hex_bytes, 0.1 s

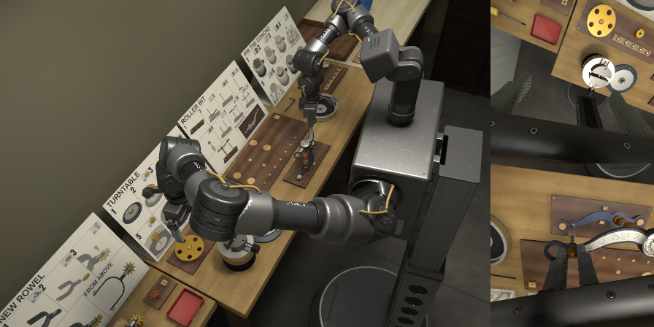R 117 1236 1272, 0 100 0, -20 0 -98, 15. L -282 1031 700, 0 100 0, 36 0 93, 110. Base. Camera 2261, -9 75 66, 99 12 0

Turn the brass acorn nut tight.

8008008008018016BBFFF800800800800800800000800800800
